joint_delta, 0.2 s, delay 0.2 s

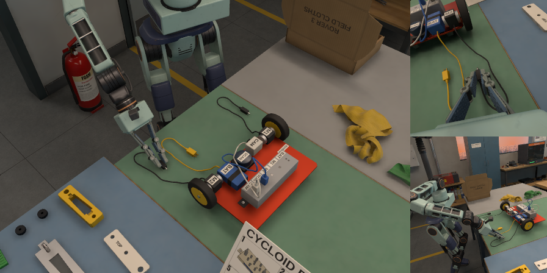R joints 96 87 66 103 104 -24 -22, 527 -300 25, 66 20 -73, 29 -96 -1, 13. Torso joints 411. Base. Camera 1275 -473 1029, -59 26 -77, 43 90 -2

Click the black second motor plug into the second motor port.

R478457511505499467497487 B500500500
